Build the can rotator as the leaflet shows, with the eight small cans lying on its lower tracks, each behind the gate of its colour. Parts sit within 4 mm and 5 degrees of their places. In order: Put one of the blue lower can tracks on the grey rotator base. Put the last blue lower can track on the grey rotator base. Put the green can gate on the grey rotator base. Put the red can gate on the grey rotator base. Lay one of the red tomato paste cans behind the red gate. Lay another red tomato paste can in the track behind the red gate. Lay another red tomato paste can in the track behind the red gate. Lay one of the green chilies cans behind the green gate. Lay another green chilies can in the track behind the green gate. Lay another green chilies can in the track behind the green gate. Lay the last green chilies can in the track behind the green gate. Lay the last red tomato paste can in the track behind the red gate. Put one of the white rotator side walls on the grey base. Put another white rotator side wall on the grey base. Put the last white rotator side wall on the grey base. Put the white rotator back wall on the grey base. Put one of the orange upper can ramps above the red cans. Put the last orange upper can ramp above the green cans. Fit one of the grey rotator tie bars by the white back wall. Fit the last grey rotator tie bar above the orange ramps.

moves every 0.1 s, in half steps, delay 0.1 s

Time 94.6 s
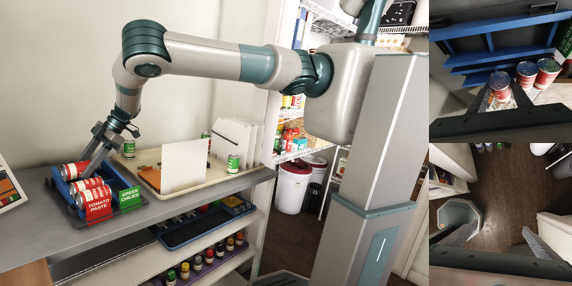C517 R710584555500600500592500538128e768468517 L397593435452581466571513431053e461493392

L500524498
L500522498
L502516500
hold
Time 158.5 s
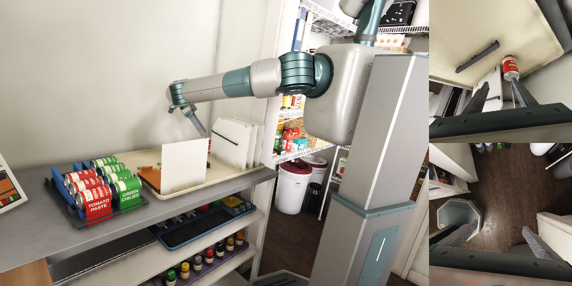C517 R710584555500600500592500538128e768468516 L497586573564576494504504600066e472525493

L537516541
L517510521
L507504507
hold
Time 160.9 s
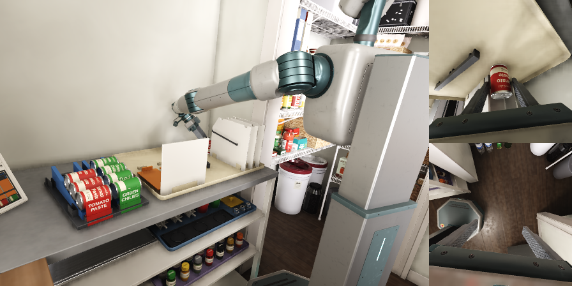C517 R710584555500600500592500538128e768468516 L503604580567574494510499600066e486533507

L501498496500500500460
L501498496500500500460
L499498496500500500490
L499498496500500500490
L499498496500500500490
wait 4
L501484496
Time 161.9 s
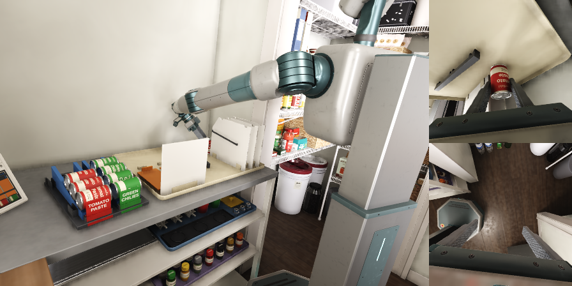C517 R710584555500600500592500538128e768468516 L503604580567574494510499600053e486533507

L501470496
L499458496
L497458494500500500500
L484462484498500502500
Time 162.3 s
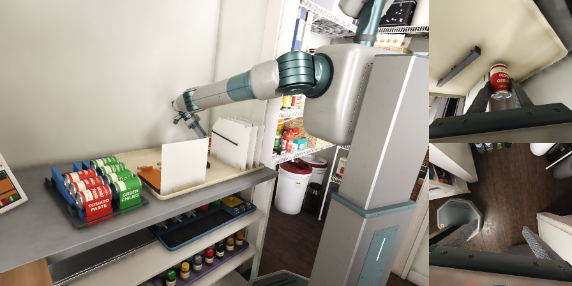C517 R710584555500600500592500538128e768468516 L502599580567574494510500600053e484531505

L468466469495498505500
L445466448491496509500
L423466429488494514500e446468450
L407464414483494518500e446458442
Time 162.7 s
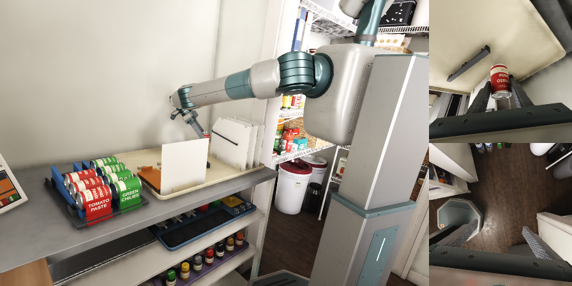C517 R710584555500600499592500538128e768468516 L497594575564577492508503600053e479529501

L398464405481492522500
L397466401478492525500
L395466400478490529500
L395468398477488531500
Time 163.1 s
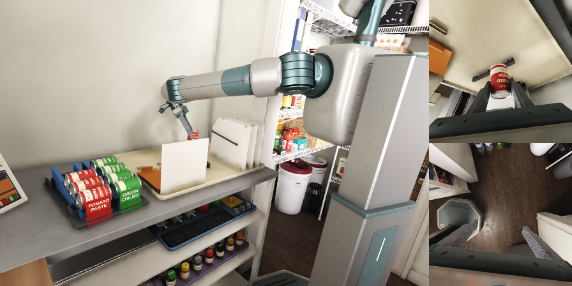C517 R710584555500600500592500538128e768468516 L477588558552584485501517599053e467520487

L395470396477486535500
L396472395477486537500
L398474393476486539500
L398476391476484541500
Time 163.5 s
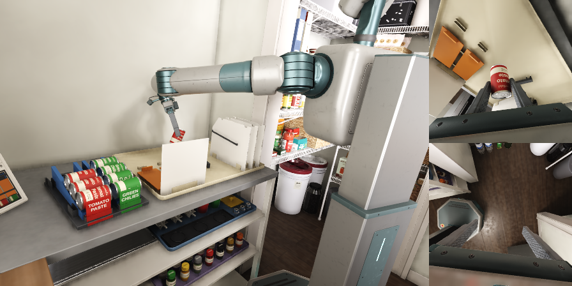C517 R710584555500600500592500538128e768468516 L460584540535591477488528595053e460513474

L403480387478484541500
L405482384480482544500
L408486380481482546500
L410486378483482546500
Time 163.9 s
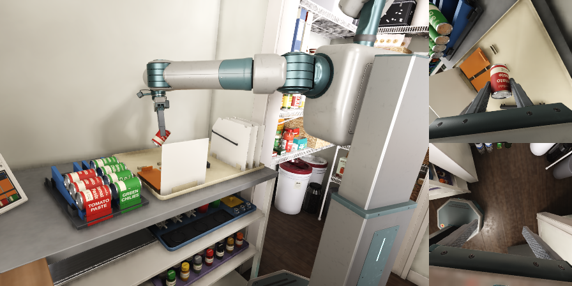C517 R710584555500600500592500538128e768468516 L443581521514594468471534589053e455508461

L414488377485482546500
L416488377487482547500
L418486377489482549500
L418484377491484549500
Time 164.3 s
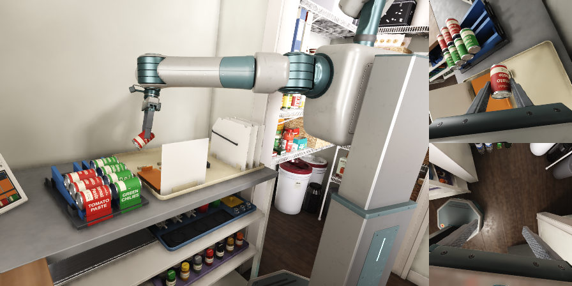C517 R710584555500600500592500538128e768468516 L430580504494592462455531583053e453506449

L418482377493484548500
L418482377496484546500
L418480379496486546500
L418480379498486544500
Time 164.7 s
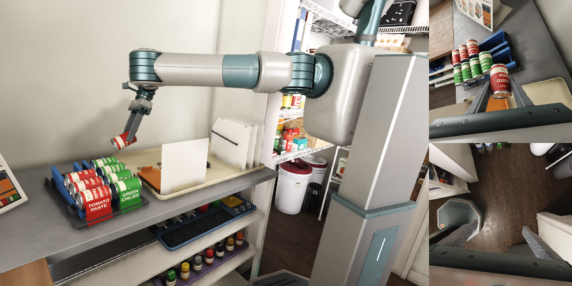C517 R710584555500600500592500538128e768468516 L414577481471585457438517577053e453504428

L416482379498488542500
L416488381500490540500
L417496383501492538500
L423510388503492535500
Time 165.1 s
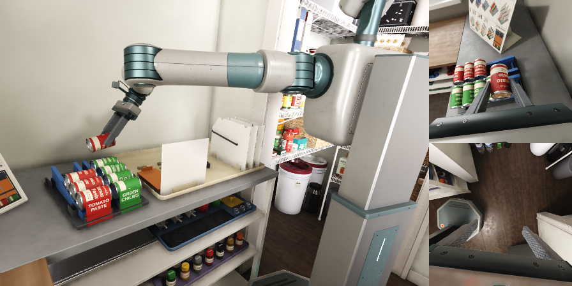C517 R710584555500600500592500538128e768468516 L401576463456577455432504573053e454502416

L430524397504494531500
L443544415502494527500
L458560438501496520500
L475562464500498514500
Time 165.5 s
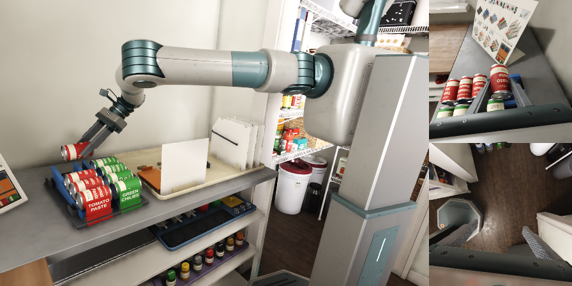C517 R710584555500600500592500538128e768468516 L389582445444569454429489570053e457502405

L488554482501500508500
L497532495
L503514496
hold
